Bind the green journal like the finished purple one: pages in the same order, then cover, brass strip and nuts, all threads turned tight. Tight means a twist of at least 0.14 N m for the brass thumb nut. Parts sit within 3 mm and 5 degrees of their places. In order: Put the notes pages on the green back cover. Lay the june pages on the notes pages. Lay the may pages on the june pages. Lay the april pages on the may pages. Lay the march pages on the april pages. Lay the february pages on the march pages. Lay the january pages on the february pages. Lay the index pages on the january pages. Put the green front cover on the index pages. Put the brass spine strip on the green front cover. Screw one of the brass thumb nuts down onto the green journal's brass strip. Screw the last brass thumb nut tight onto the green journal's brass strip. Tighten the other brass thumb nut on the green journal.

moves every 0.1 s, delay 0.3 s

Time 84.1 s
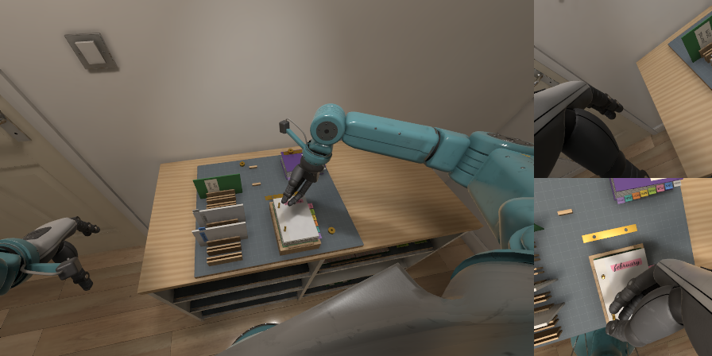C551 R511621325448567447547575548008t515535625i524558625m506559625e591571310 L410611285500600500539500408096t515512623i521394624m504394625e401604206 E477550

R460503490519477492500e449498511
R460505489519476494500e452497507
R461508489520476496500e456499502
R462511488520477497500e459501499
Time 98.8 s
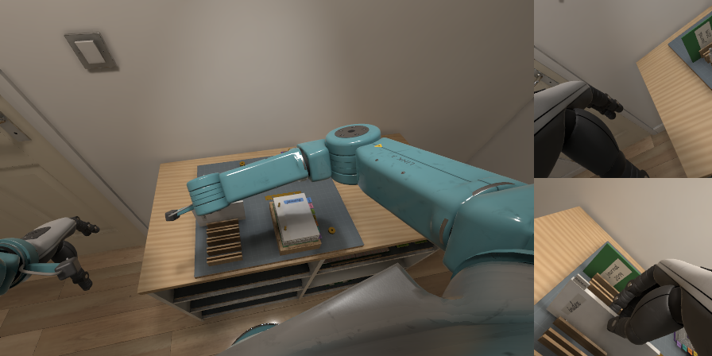C551 R463631329500600500482500598000t515539624i524554625m506554625e539571319 L410611285500600500539500408096t515512623i521394624m504394625e401604206 E477550

R510459510489511498500
R517476515485516499500
R522492517482520500500
R527501517480521501500
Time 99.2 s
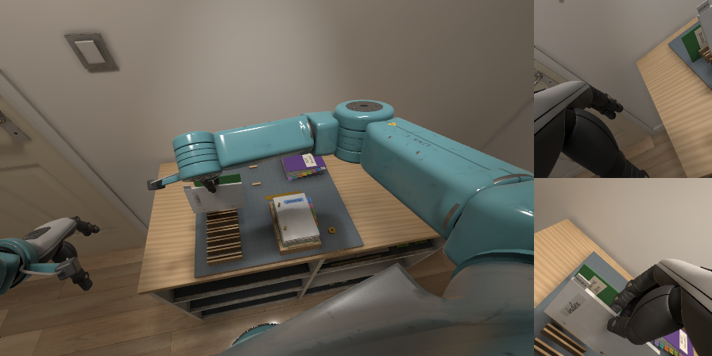C551 R465611330500600494488506599000t515539624i524554625m506554625e540563322 L410611285500600500539500408096t515512623i521394624m504394625e401604206 E477550

R529503516481521502500
R532505514481520504500
R534507513482520505500
R537509511482521506500e537507497
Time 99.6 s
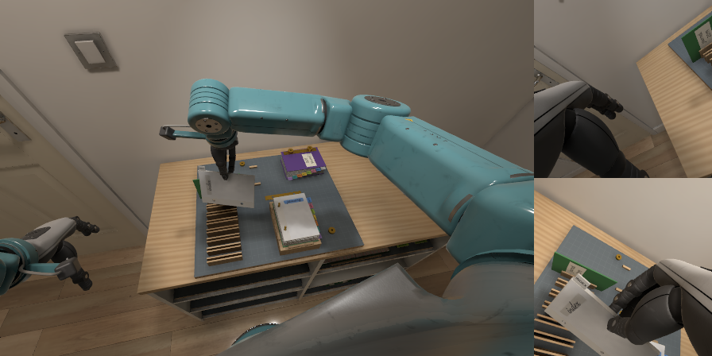C551 R476608337492593465519536591000t515539624i524554625m506554625e548562323 L410611285500600500539500408096t515512623i521394624m504394625e401604206 E477550

R539511508483521508500
R540512505484521510500
R541514502484521511500
R541515499485520512500
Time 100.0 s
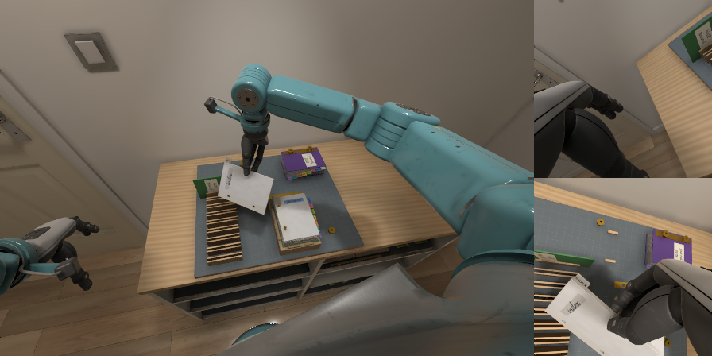C551 R489610341473582449538558572000t515539624i524554625m506554625e558565322 L410611285500600500539500408096t515512623i521394624m504394625e401604206 E477550

R541517495486520513500
R541518492487521514500
R540520490488521515500
R538522487489520516500
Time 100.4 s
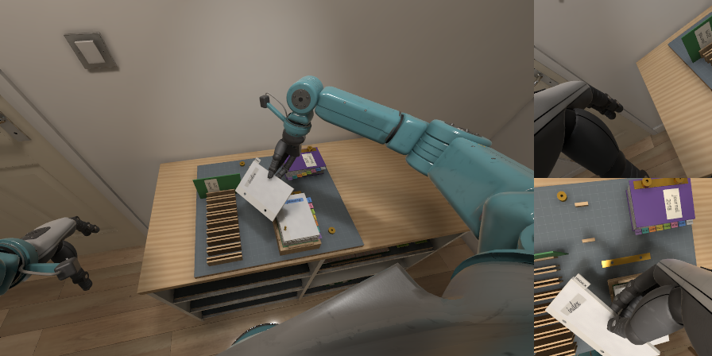C551 R507617340440559446543581540000t515539624i524554625m506554625e584571313 L410611285500600500539500408096t515512623i521394624m504394625e401604206 E477550

R536522484491520517500
R534522483493520517500
R530521482494519517500
R523518485495515514500
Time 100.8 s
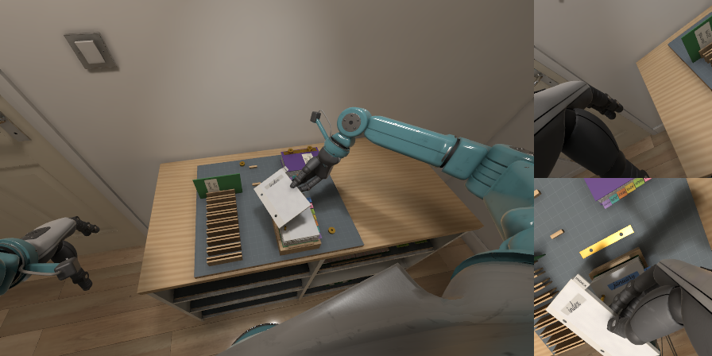C551 R522625335414533461530594514000t515539624i524554625m506554625e605571298 L410611285500600500539500408096t515512623i521394624m504394625e401604206 E477550

R516514489497511509500
R508509494499506505500
R503506498
R500503500
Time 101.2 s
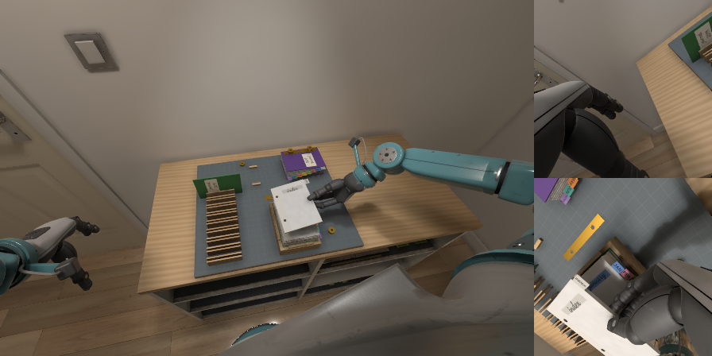C551 R532631330403514479514599503000t515539624i524554625m506554625e614567289 L410611285500600500539500408096t515512623i521394624m504394625e401604206 E477550

R499502500
hold
hold
hold
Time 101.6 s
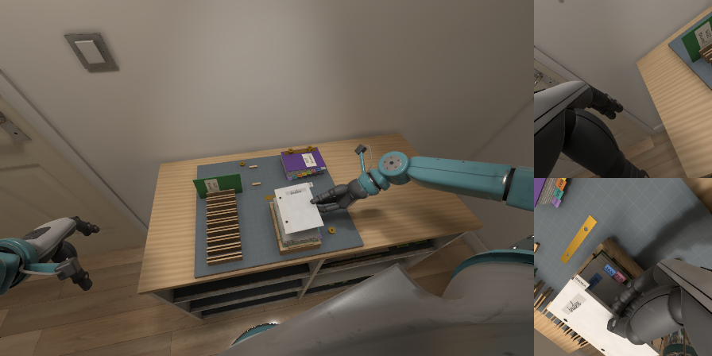C551 R533633329402511482511599502000t515539624i524554625m506554625e616567286 L410611285500600500539500408096t515512623i521394624m504394625e401604206 E477550

R499502499501500496500
R499505498502500493500
R499506499501500495500
R499508500
R500509500500500499500
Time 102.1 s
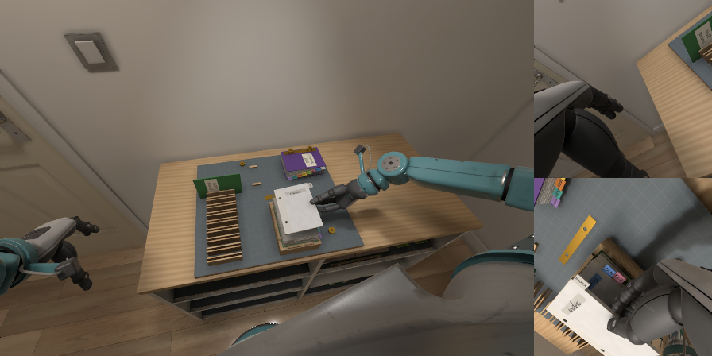C551 R533634329403513482513599502000t515539624i524554625m506554625e616566287 L410611285500600500539500408096t515512623i521394624m504394625e401604206 E477550

R501509499
R500505499
hold
hold
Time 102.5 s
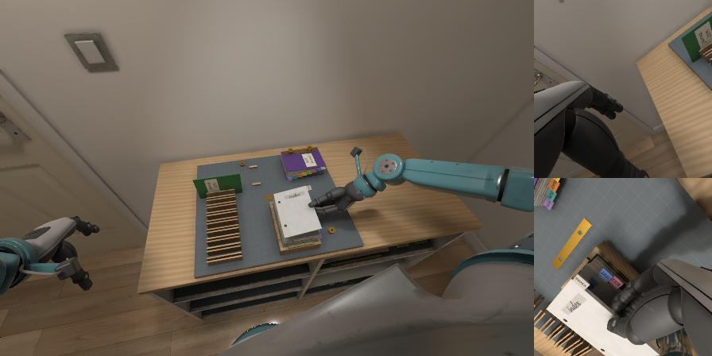C551 R533638329403519482518598503000t515539624i524554625m506554625e615568287 L410611285500600500539500408096t515512623i521394624m504394625e401604206 E477550

R500500500
Rt500511497i498493498m500495498
Rt500504499i499498499m500498499
Rt500499500i500501500m500501500
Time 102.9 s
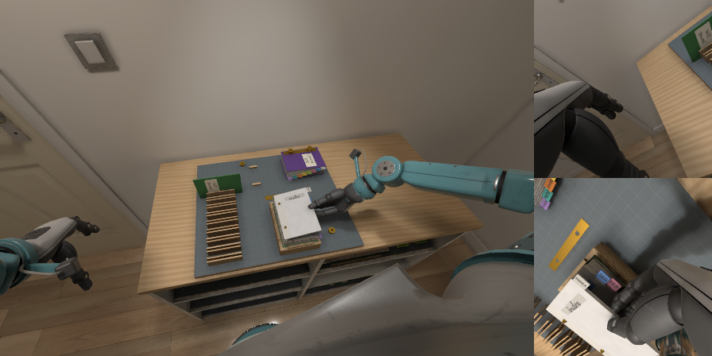C551 R533639329403519482519598503000t515539624i524554625m506554625e615568287 L410611285500600500539500408096t515512623i521394624m504394625e401604206 E477550

Ri500502500m500501500
Rt500499500i500502500m500502500
Rt500499500i500502500m500502500
hold
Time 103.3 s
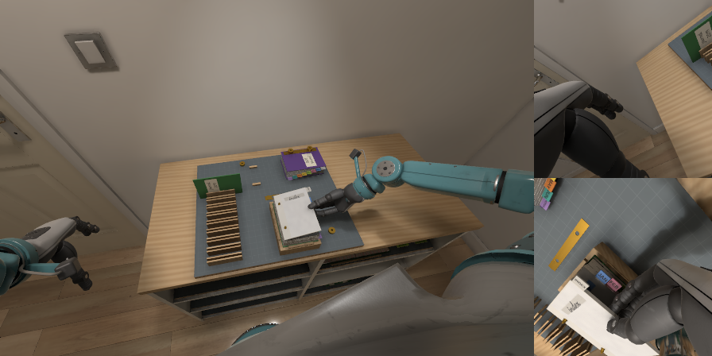C551 R533639329403519482519598503002t515538624i524555625m506555626e615569287 L410611285500600500539500408096t515512623i521394624m504394625e401604206 E477550

hold
hold
R501500500
hold
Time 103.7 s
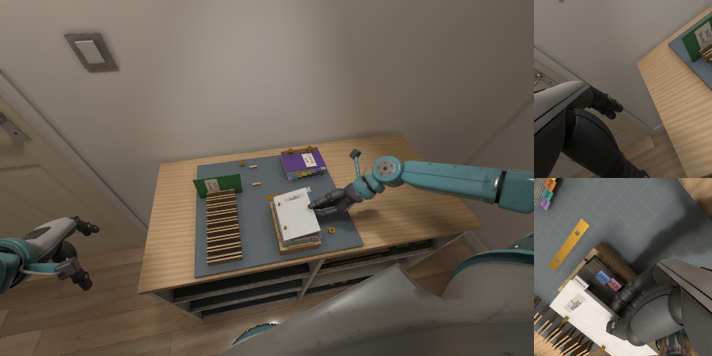C551 R533639329403519482518598503006t515536624i524558626m506557626e615569287 L410611285500600500539500408096t515512623i521394624m504394625e401604206 E477550

hold
R501500501
R503501501
R505502501
R507504501
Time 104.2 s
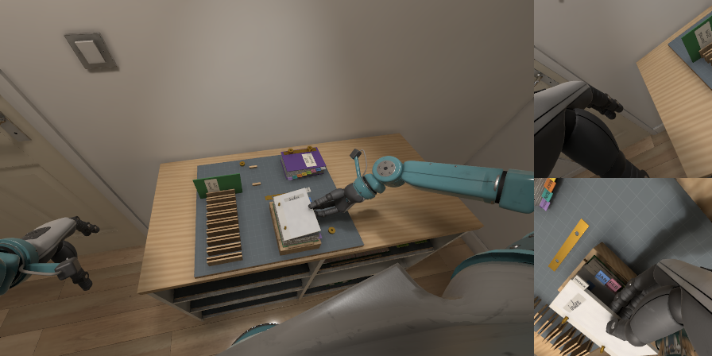C551 R533639329403519482518598503007t515536624i524558626m506558626e615568287 L410611285500600500539500408096t515512623i521394624m504394625e401604206 E477550

R509504502
R511501502
R513497503
R509487502500500499500i500501500m500501500
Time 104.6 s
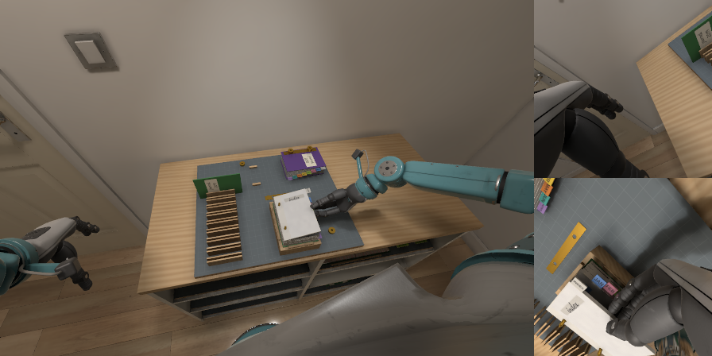C551 R535640329403519482518598503007t515536624i524558626m506558626e615568286 L410611285500600500539500408096t515512623i521394624m504394625e401604206 E477550

R501475502500499498500t500499500
R487466505501493495500
R474465510502486490500
R464472514505481485500e474517528
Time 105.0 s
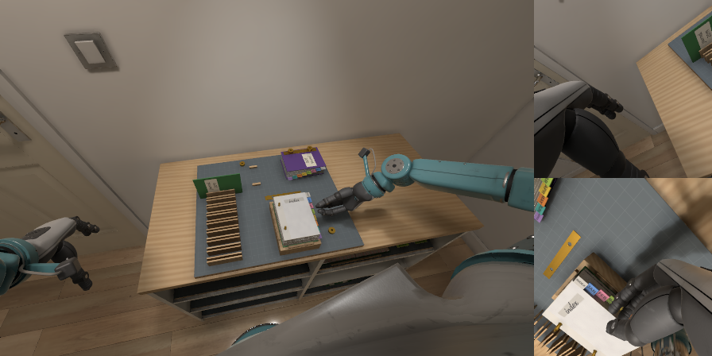C551 R539638330403519482519598503007t515536624i524558626m506558626e616565286 L410611285500600500539500408096t515512623i521394624m504394625e401604206 E477550

R458480517508478482500e459524538
R455484518510477481500e448523542
R454487518511477482500e442516542
R454489517512477483500
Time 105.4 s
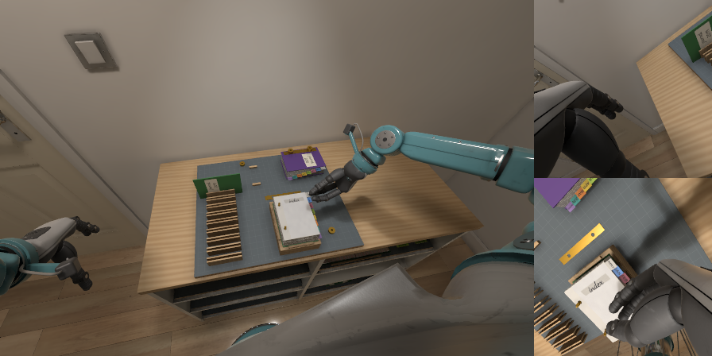C551 R530625333412533467531594512008t515535624i524559626m506559626e612566293 L410611285500600500539500408096t515512623i521394624m504394625e401604206 E477550

R454491516514476484500
R454494515515476486500
R454497514516477488500
R455500513518477489500
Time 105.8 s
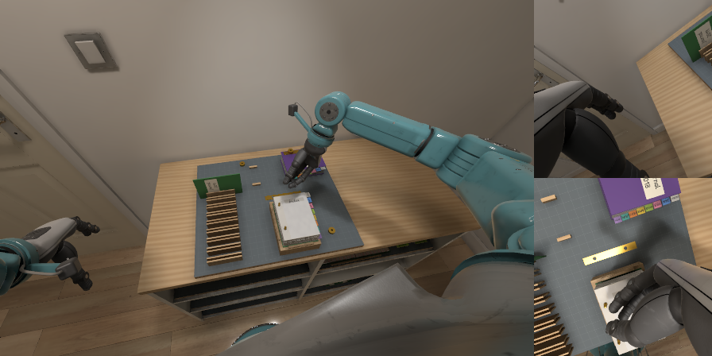C551 R512620340440561448546580539008t515535624i524559626m506559626e588573311 L410611285500600500539500408096t515512623i521394624m504394625e401604206 E477550

R455502512519477491500
R455505512519477493500
R455507512520477494500
R456510512521477496500
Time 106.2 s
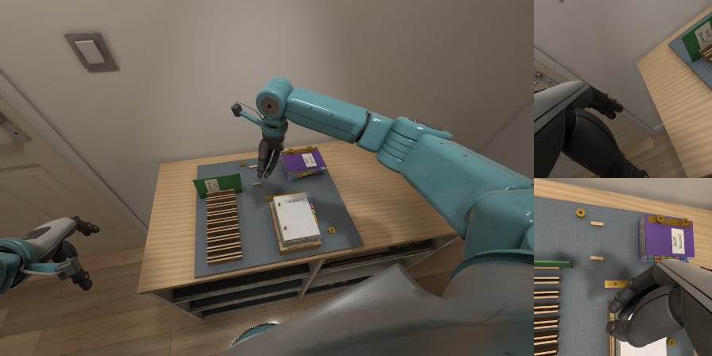C551 R491620348476584452538554575008t515535624i524559626m506559626e557570321 L410611285500600500539500408096t515512623i521394624m504394625e401604206 E477550

R457512511521477498500e469496497
R460515511519477500500e474500495
R464517510518479501500
R472518507514485502500
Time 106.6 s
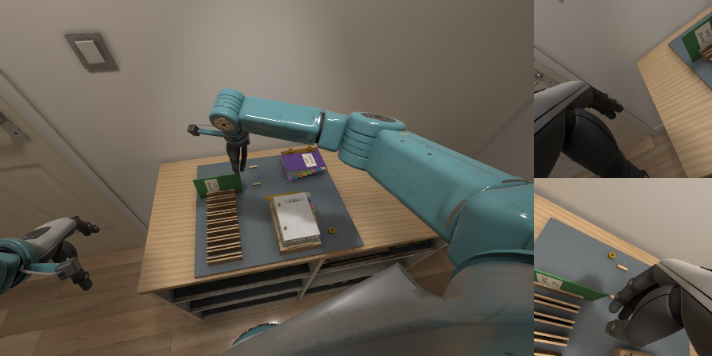C551 R475623353496595471515530594008t515535624i524559626m506559626e544568321 L410611285500600500539500408096t515512623i521394624m504394625e401604206 E477550

R482518504509490502500
R492515502504495501500
R498509500501498501500
R500504500
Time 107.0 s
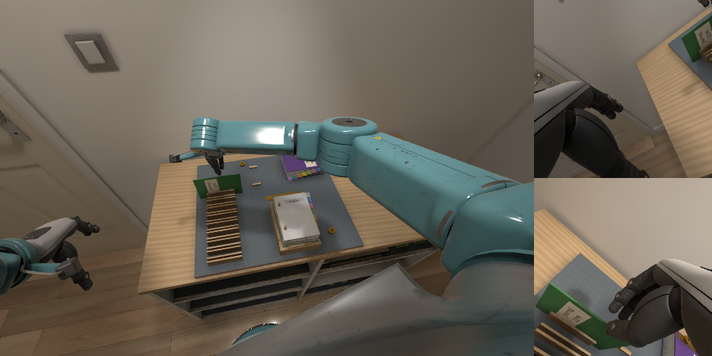C551 R460629358501600496487504599008t515535624i524559626m506559626e534569318 L410611285500600500539500408096t515512623i521394624m504394625e401604206 E477550

hold
hold
hold
R500509499
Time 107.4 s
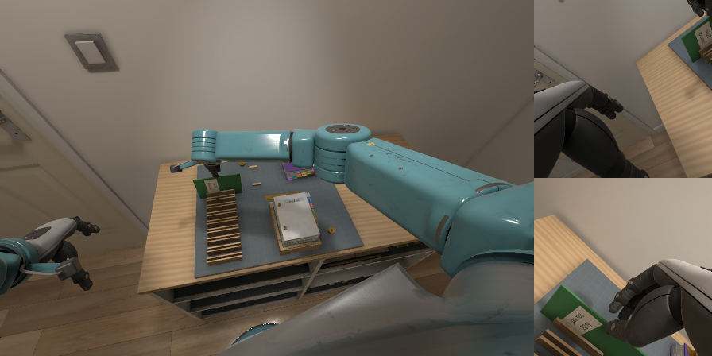C551 R458633359501600500482501598008t515535624i524559626m506559626e533572317 L410611285500600500539500408096t515512623i521394624m504394625e401604206 E477550

R500516498501501501500
R500517498
R500512500
R500506500
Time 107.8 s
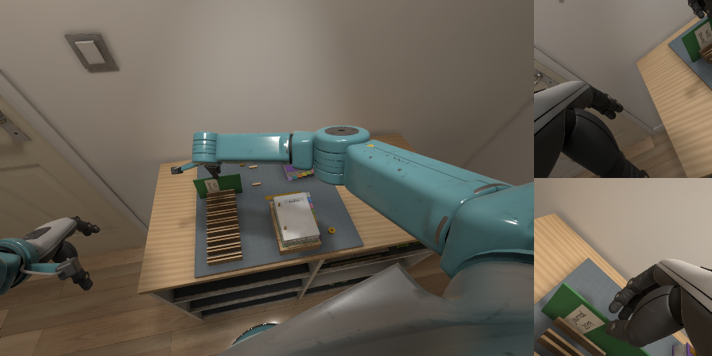C551 R458636359500600500482500598008t515535624i524559626m506559626e532572316 L410611285500600500539500408096t515512623i521394624m504394625e401604206 E477550

hold
hold
R500500500t500503500i500496500m500496500
Rt500505500i500494500m500494500
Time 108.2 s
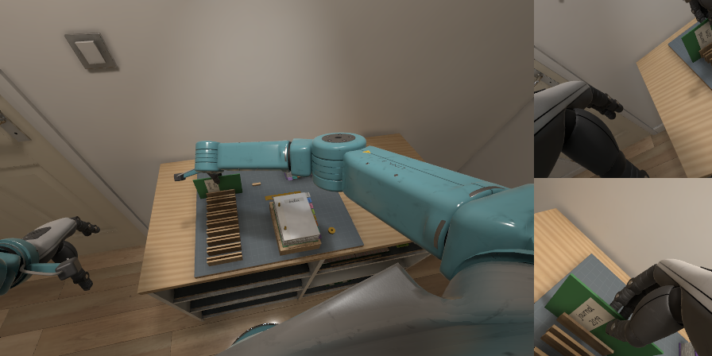C551 R458640359500600500483500598008t515535624i524559626m506559626e532575315 L410611285500600500539500408096t515512623i521394624m504394625e401604206 E477550

Rt500505500i500494500
Rt500505500i499494499m500495499
Rt500502499i499498499m500498499
Rt501507497i499497498m500497498
R500500500t501510496i499496498m499496497
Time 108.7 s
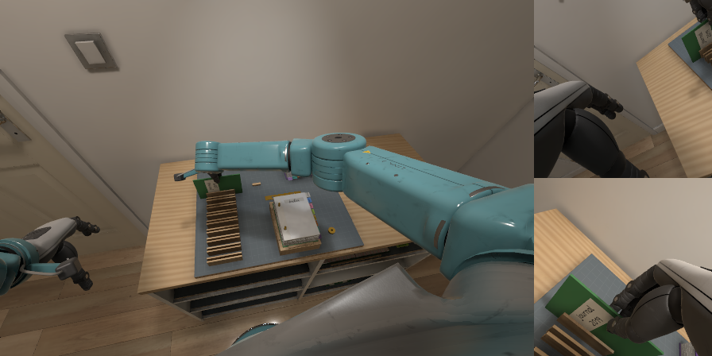C551 R458640359500600500483500598000t515538625i524554626m506554626e532575315 L410611285500600500539500408096t515512623i521394624m504394625e401604206 E477550

R500497500
R500491500
R500479500
R501468500499501500500e506484510
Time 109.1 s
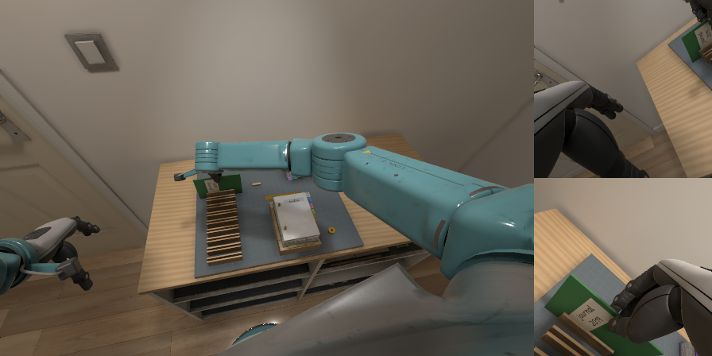C551 R458640359500600500483500598000t515539624i524553625m506553625e532575315 L410611285500600500539500408096t515512623i521394624m504394625e401604206 E477550

R505460501495505499500e505479511
R511460502490510499500e503479509
R518471503485515499500e503484506
R524486503482519500500e504491504
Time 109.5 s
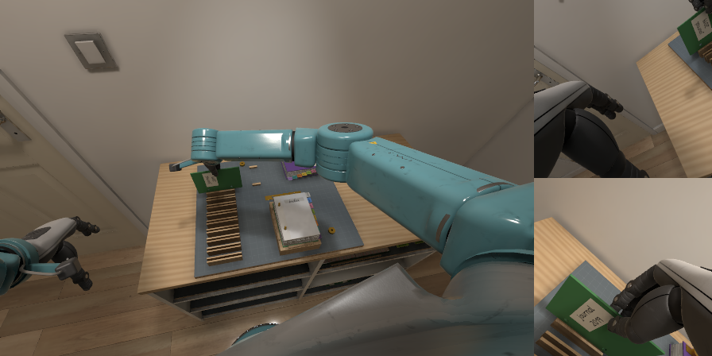C551 R459627359500600498486502599000t515539624i524553625m506553625e534569318 L410611285500600500539500408096t515512623i521394624m504394625e401604206 E477550

R528494502481521501500
R531497502481521502500
R535499501481521503500
R537500498482521505500
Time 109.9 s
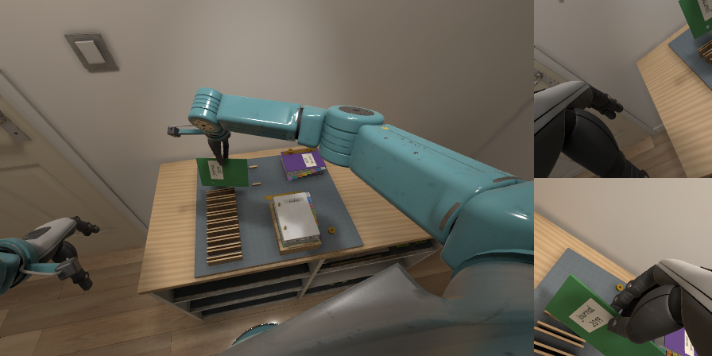C551 R467619359497597477508523597000t515540624i524553625m506553625e535565320 L410611285500600500539500408096t515512623i521394624m504394625e401604206 E477550

R539502496482520507500
R540504494483520508500
R541505492483521509500
R542507489484521510500e550512492
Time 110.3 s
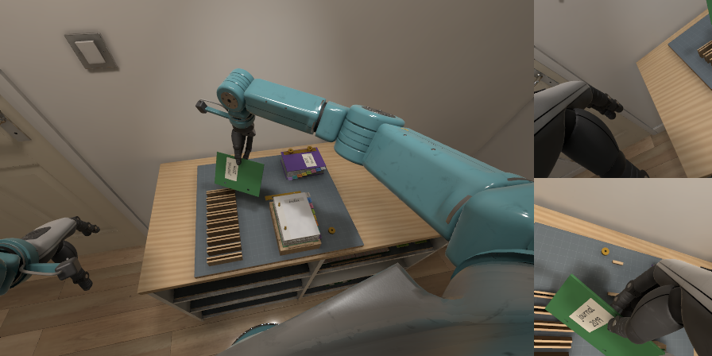C551 R481618357480587455533549580000t515540624i524553625m506553625e544566322 L410611285500600500539500408096t515512623i521394624m504394625e401604206 E477550

R544509485485520512500
R544510483486520513500
R543512480487521514500
R542513477488521515500
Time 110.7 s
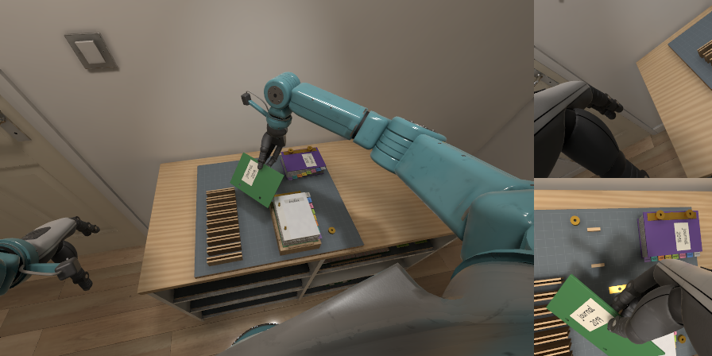C551 R500620352449567446545574549000t515540624i524553625m506553625e570573318 L410611285500600500539500408096t515512623i521394624m504394625e401604206 E477550

R541514473489520516500
R539515471491520517500
R536516470492520517500
R532515471493518516500
